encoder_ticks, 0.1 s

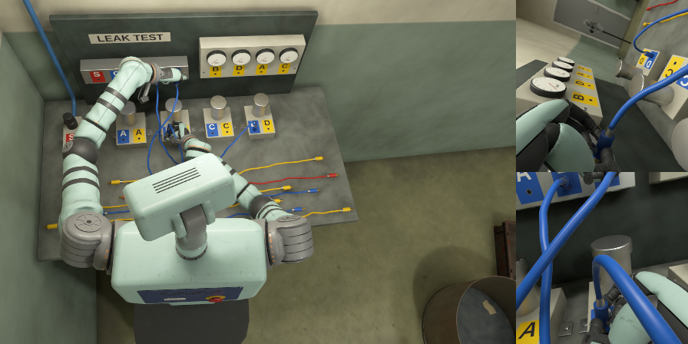R joints 32 3 -40 80 13 -50 109, 524 100 62, 20 78 -59, 95 -30 -8, 0, tips 16 28 89, 17 49 92, 4 26 70. L joints 62 28 -34 63 96 -64 -43, 645 61 205, 43 -13 -89, -15 96 -22, 0, tips 15 -27 90, 15 -49 92, 5 -28 67. Torso joints 336. Base. Camera -204 -12 1340, 40 -15 -90, -6 -99 14
2412,2087,1591,2954,2193,1484,3286,0,16,28,89,17,49,92,4,26,70,2753,2362,1658,2769,3136,1325,1555,0,15,-27,90,15,-49,92,5,-28,67,336,0,0,2048

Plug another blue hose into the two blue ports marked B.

2423,2092,1585,2959,2203,1464,3274,0,16,36,86,17,40,86,5,28,73,2755,2360,1659,2762,3138,1324,1551,0,16,-38,85,17,-38,85,5,-28,67,336,0,0,2048
